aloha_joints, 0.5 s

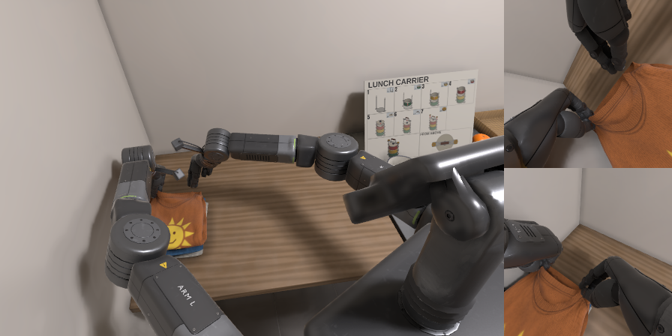R joints 92 1 -85 50 65 -63 82, 679 71 89, -4 44 -89, 93 -31 -20, 0, tips 16 44 123, 25 52 126, 5 49 124, -10 41 61, -21 40 55. L joints 103 13 -119 36 -68 50 154, 731 184 73, 4 33 -94, -75 64 19, 0, tips 14 -41 125, 24 -51 126, 8 -48 126, -10 -43 56, -22 -42 51. Torso joints 226. Base. Camera 31 247 764, 61 -38 -69, -56 -83 -4
[1.791, 0.222, -2.071, 0.634, -1.187, 0.869, 2.690, 0.00, 0.014, -0.041, 0.125, 0.024, -0.051, 0.126, 0.008, -0.048, 0.126, -0.010, -0.043, 0.056, -0.022, -0.042, 0.051, 1.597, 0.023, -1.479, 0.879, 1.126, -1.097, 1.432, 0.00, 0.016, 0.044, 0.123, 0.025, 0.052, 0.126, 0.005, 0.049, 0.124, -0.010, 0.041, 0.061, -0.021, 0.040, 0.055, 0.226, 0.000, 0.000, 0.000]

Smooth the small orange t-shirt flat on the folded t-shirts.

[1.783, 0.208, -2.064, 0.603, -1.180, 0.876, 2.672, 0.00, 0.018, -0.065, 0.116, 0.020, -0.038, 0.121, 0.005, -0.038, 0.120, -0.010, -0.042, 0.056, -0.021, -0.042, 0.051, 1.602, 0.022, -1.473, 0.870, 1.131, -1.100, 1.422, 0.00, 0.016, 0.047, 0.122, 0.024, 0.049, 0.125, 0.006, 0.049, 0.124, -0.010, 0.042, 0.061, -0.021, 0.040, 0.055, 0.226, 0.000, 0.000, 0.000]
